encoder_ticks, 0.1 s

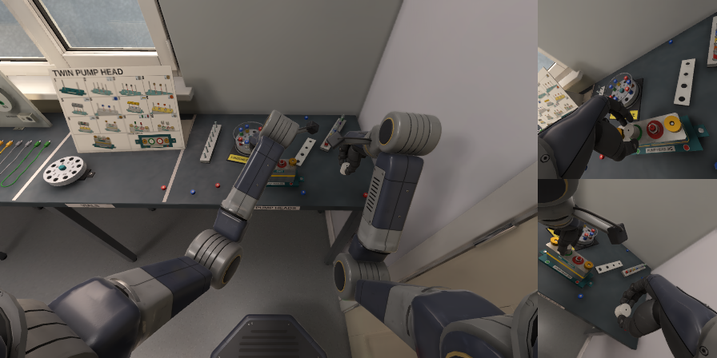R joints -6 34 10 112 -3 -108 -6, 499 -206 193, 0 0 -100, 100 1 0, 18, tips 15 30 124, 24 61 126, 6 63 125, -10 43 56, -22 41 51. L joints -29 46 -1 67 -27 -88 43, 603 1 109, -1 1 -100, -95 -32 1, 31, tips 15 -24 124, 24 -69 125, 6 -70 125, -10 -40 66, -21 -40 59. Torso joints 582. Base. Head 0 52. Camera 109 -1 636, 61 0 -79, 0 -100 0
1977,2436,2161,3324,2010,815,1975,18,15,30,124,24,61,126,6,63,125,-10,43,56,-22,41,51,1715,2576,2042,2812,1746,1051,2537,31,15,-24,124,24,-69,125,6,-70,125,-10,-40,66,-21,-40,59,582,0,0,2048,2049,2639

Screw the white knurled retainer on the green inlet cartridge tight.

1977,2436,2161,3324,2010,815,1975,3,16,42,121,22,54,123,6,58,123,-10,43,55,-21,41,51,1715,2574,2042,2815,1746,1050,2536,23,15,-28,124,24,-65,125,6,-65,125,-10,-40,66,-21,-40,59,582,0,0,2048,2049,2639
